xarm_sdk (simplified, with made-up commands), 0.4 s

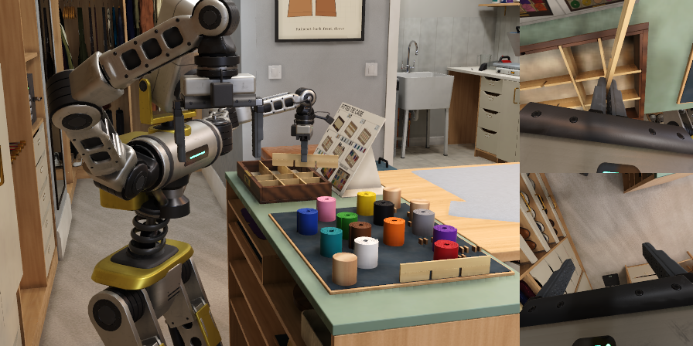R 379 -413 391, 0 0 -100, 81 59 0, 110. L 150 690 127, 0 -1 -100, 23 -97 1, 4. Base. Camera 816 -1290 602, -38 89 -24, 92 39 -1
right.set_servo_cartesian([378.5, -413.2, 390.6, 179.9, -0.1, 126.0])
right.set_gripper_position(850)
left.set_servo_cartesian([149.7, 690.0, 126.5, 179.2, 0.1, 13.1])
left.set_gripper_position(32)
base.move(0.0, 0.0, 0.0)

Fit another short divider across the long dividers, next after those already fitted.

right.set_servo_cartesian([378.6, -413.3, 390.5, 179.9, -0.1, 126.0])
left.set_servo_cartesian([71.6, 745.2, 123.3, 179.7, 0.1, 26.7])
left.set_gripper_position(1)
